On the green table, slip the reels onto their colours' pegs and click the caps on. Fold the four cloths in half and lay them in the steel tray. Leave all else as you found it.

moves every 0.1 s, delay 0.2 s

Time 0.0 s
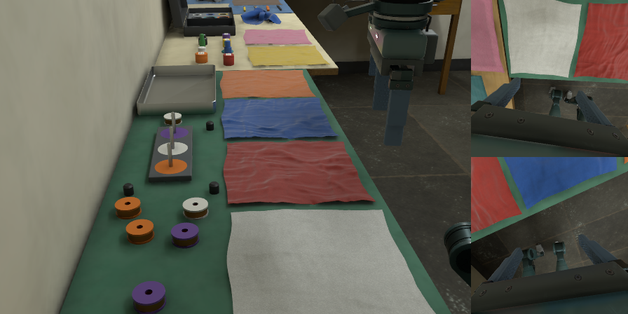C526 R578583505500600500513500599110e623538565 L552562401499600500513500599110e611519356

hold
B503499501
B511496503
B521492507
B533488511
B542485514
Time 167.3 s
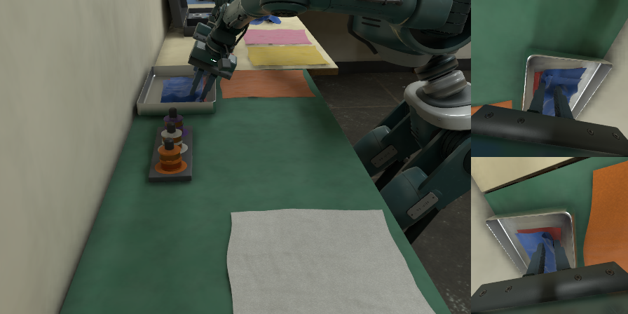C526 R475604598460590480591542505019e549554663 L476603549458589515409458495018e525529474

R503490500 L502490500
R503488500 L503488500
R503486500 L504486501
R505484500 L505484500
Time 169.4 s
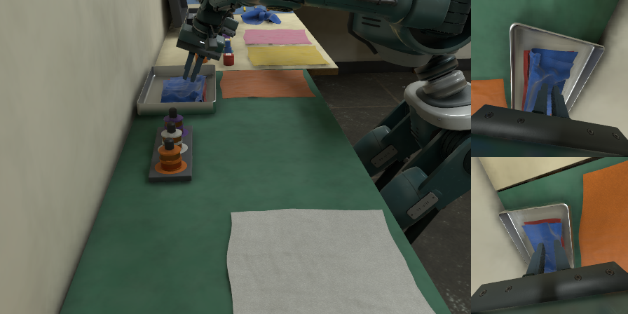C526 R478593598460590480591542505019e550550665 L468594557466593516406467495009e523530486

L478511515500500495500
L484516509500500495500
L489519504501500496500
L493519499501500497500
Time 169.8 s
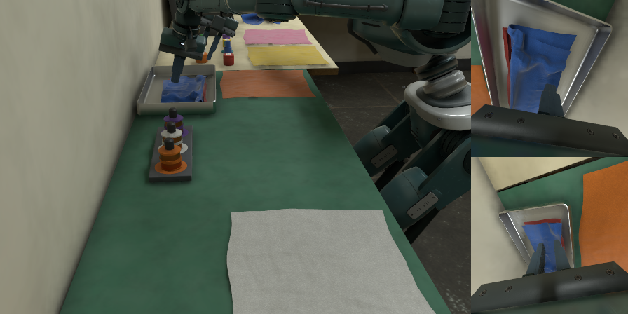C526 R478593598460590480591542505019e550550665 L459599564475595516403475495000e524539502

L494515494
L497509490
L498504486
L499500486
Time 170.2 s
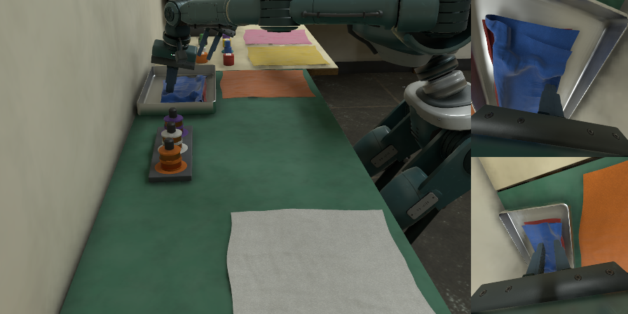C526 R478593598460590480591542505019e550550665 L456606563478596516402479495000e524544505

L500500487
L500500489500500499500
L500500490
L500500491
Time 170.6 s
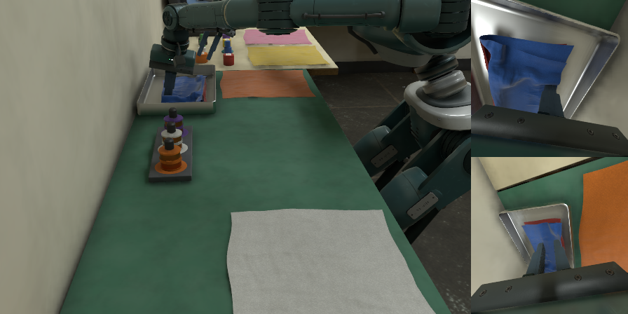C526 R478593598460590480591542505019e550550665 L456606557478596516402479495000e523543499

L500500491
L500500490
L500500490
L500500490
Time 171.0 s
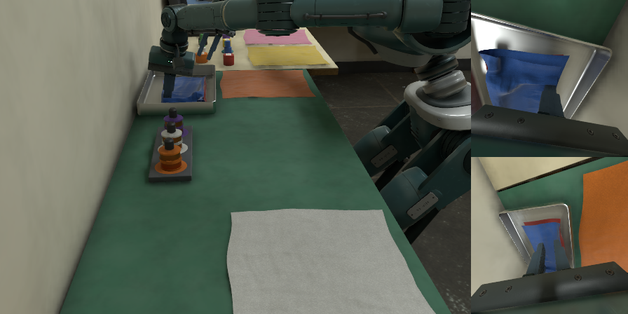C526 R478593598460590480591542505019e550550665 L456606553479596517402480495000e523542494

L500500491
L500500490
L500500490
L499500490
